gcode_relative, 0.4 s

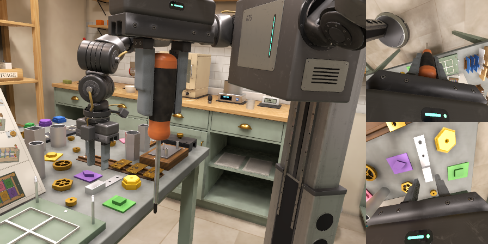R 556 -18 80, 0 0 -100, -75 66 0, 40. L 459 400 329, 0 0 -100, 93 37 0, 29. Base. Camera 512 718 388, -24 -94 -24, -97 23 7

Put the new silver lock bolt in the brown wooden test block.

T1 G91 G1 X5.7 Y8.1 Z-48.0 A-0.1 B-0.1 C0.0 S39.6
T2 G91 G1 X0.0 Y0.0 Z0.0 A0.0 B0.0 C0.0 S0.2
